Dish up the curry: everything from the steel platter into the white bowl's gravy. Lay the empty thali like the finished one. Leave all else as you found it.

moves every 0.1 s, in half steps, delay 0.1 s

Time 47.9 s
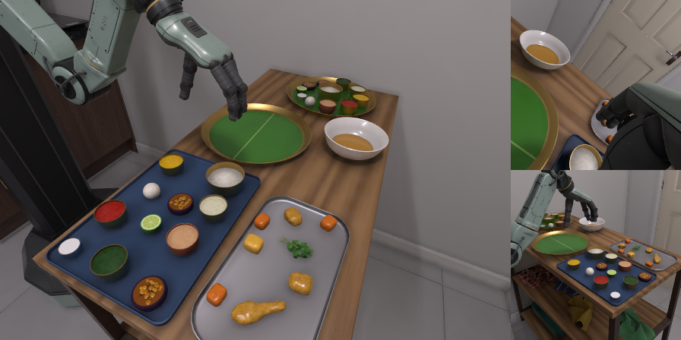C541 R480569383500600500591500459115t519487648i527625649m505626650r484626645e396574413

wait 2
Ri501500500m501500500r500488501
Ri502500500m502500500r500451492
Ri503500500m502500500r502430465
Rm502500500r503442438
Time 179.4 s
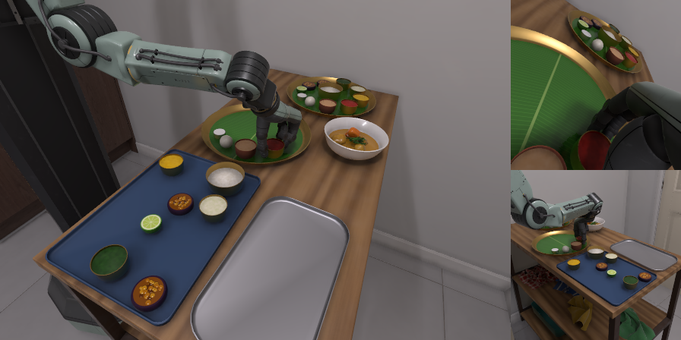C541 R517608398500600500569500572049t519521649i531589650m509589650r487551568e417543396

Rt501508499i499496499m499497499r500501500
Rt500503500i500499500m500499500r500501500
Rt500499500i500501500m501500500r500499500
Rm500501500r500499500
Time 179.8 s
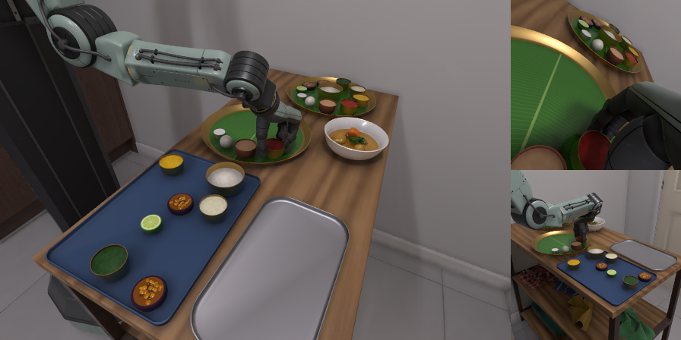C541 R516608398500600500569500572050t519520649i531590650m508590650r487552568e417543396

Rt500499500i500501500m500501500
Rt500499500i500501500m500501500
Rt500497500i500503500m500503500
Rt500495500i500507500m500506500r500499503
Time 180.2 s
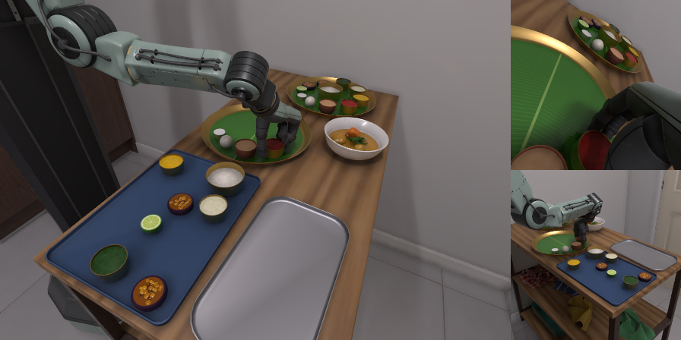C541 R516608398500600500569500572053t519519649i531591650m509591650r487551568e417543396

Rt500497500i500506500m500505500r500499506
Ri500503500r500499506
Rr500499507
Rr500499506
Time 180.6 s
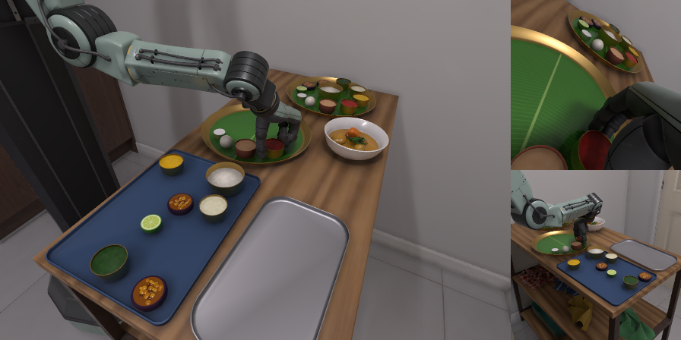C541 R516608398500600500569500572063t519515649i531597650m509597650r487549574e417543396

R500496500
R500480500r500500502
R498464498
R489446489
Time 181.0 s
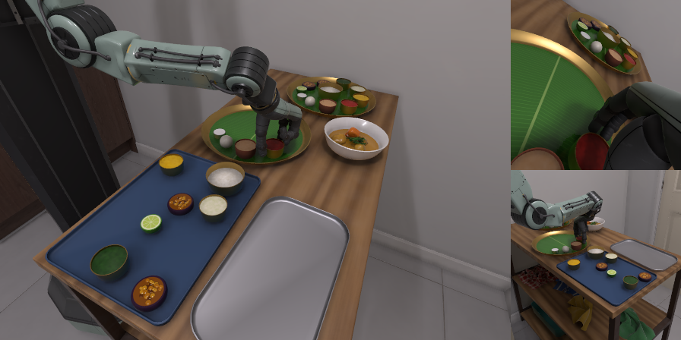C541 R516605398500600500569499572063t519515649i531597650m509597650r487548579e417543396

R477438477500502500500
R459448457500508500500
R442464440500516502500
R431482432500522502500
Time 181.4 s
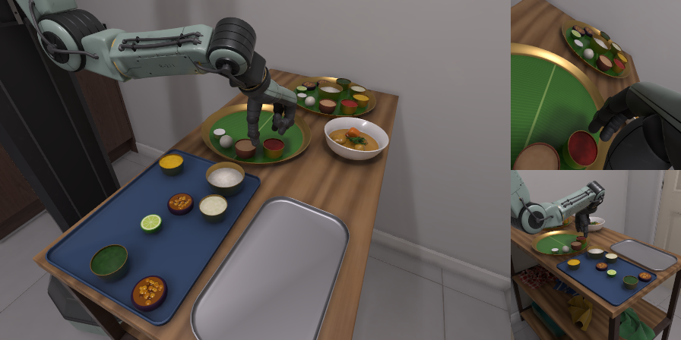C541 R510594391501600500572499569063t519515649i531597650m509597650r487549579e412545395

R429492428500526502500
R427498426500528502500
R427502426500528502500
R427502426498528502500
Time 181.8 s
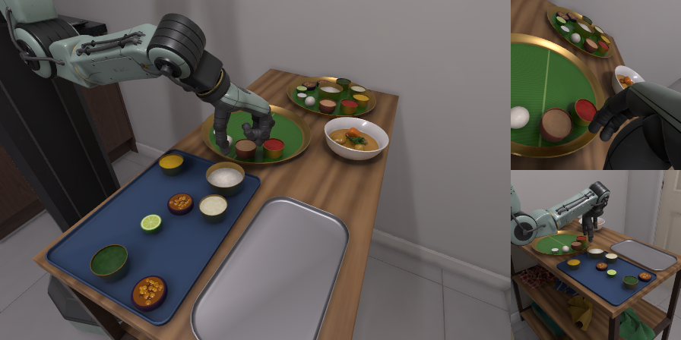C541 R494592375501600501585499553063t519515649i531597650m509597650r487549579e399550395

R429502426498528502500
R427502426500530502500
R427502426498528502500
R427502426498528502500
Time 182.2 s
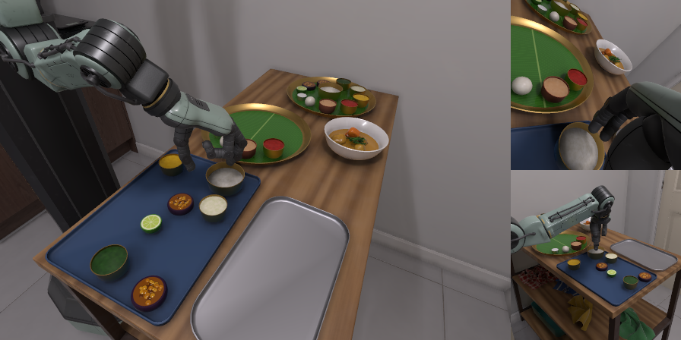C541 R478592359501600501594499534063t519515649i531597650m509597650r487549579e388552397

R429502426498528502500
R429502426498528500500
R427504426498528502500
R431506430498524502500
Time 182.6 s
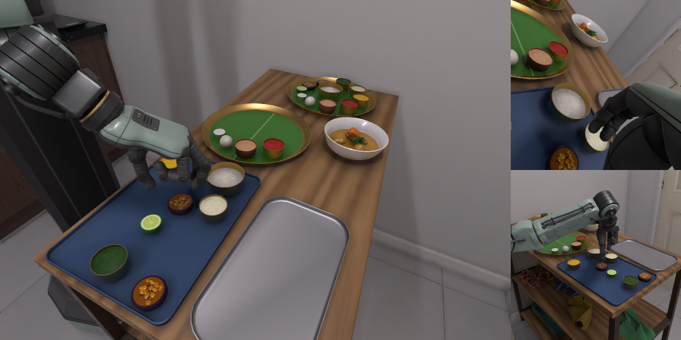C541 R462592343501600500599499513063t519515649i531597650m509597650r487549579e381553400

R438510435500518502500
R454516453
R470518469
R486512486
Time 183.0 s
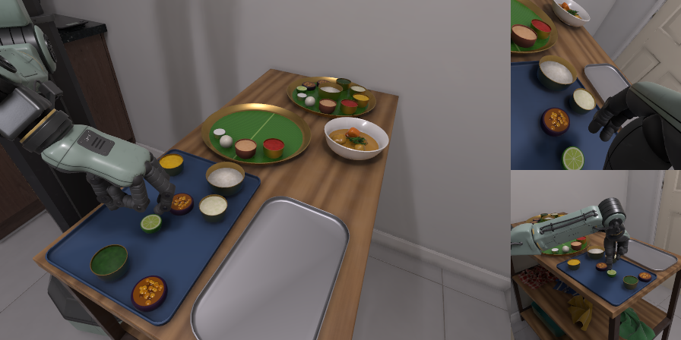C541 R450594331500600501600500503063t519515649i531597650m509597650r487549579e379553399

hold
hold
R509510505498502500500t500502500i500498500m500498500
R518522512t500505500i500495500m500495500
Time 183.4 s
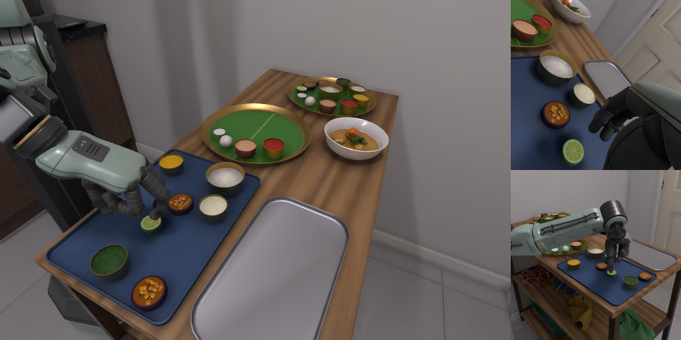C541 R450596330500600500600500503063t519515649i531597650m509597650r487549579e379553398

R520530514i500495500m500495500
R518534512t500504500i500496500m500496500
R511538507498500500500t500504499i499498499
R504538503t500501500i500499500
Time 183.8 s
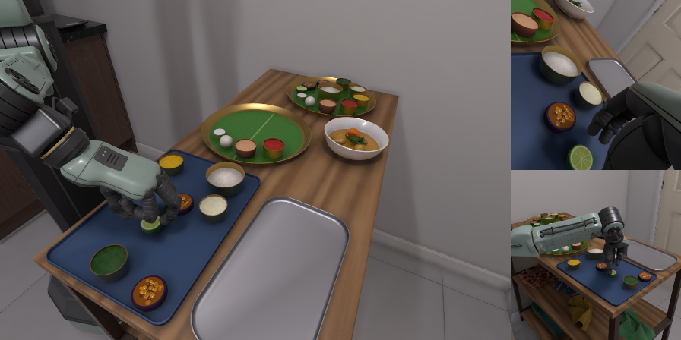C541 R453603333500600500600500502052t519520649i531591650m509591650r487549579e379553400

R500534502
R498526500
R500514500
R500504500t500501500
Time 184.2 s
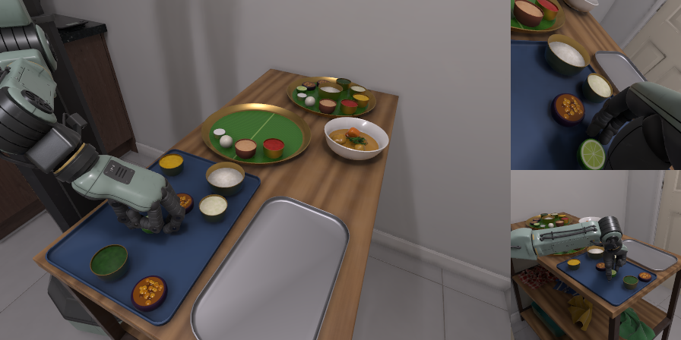C541 R454609333500600499600501502051t519521649i531591650m509591650r487549579e379553401

hold
hold
Rt500503500i500495500m500496500
Rt500505500i500494500m500495500
